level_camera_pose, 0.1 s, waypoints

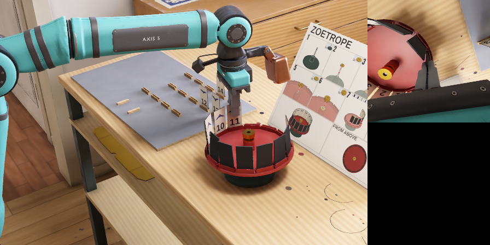R 68 762 1344, 0 100 0, -28 0 96, 1. Camera 888, -4 51 86, 100 8 0
R517691586500600500472500596001

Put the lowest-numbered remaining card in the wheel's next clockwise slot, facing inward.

R517691586500600500473500596016
